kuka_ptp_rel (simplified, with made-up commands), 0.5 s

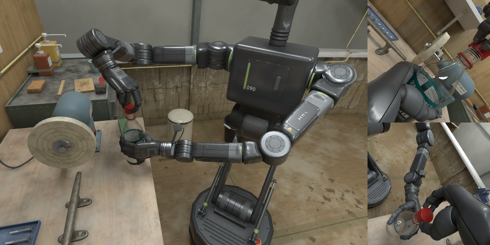R joints 83 61 -59 79 118 -101 -66, 440 -347 1142, 0 0 -100, -5 100 0, 26, tips 15 25 124, 24 66 125, 5 66 125, -10 43 56, -22 42 51. L joints 57 -15 -91 54 91 16 58, 434 -371 1003, -21 -98 0, -98 21 -2, 50, tips 16 -9 124, 20 -76 124, 4 -73 125, -12 -74 122, -28 -89 109. Torso joints 354. Camera 917 142 1535, -72 -41 -56, -52 85 4

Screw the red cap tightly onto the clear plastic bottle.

R: PTP_REL {A1 -1.63, A2 0.54, A3 -0.07, A4 0.84, A5 -0.25, A6 1.35, A7 -0.76}
R: GRIP(11.2)
L: GRIP(35.7)
L: SET_thumb({thumb_x -1.4, thumb_y -1.4, thumb_z -0.6})
L: SET_little({little_x 0.9, little_y -1.3, little_z -0.6})
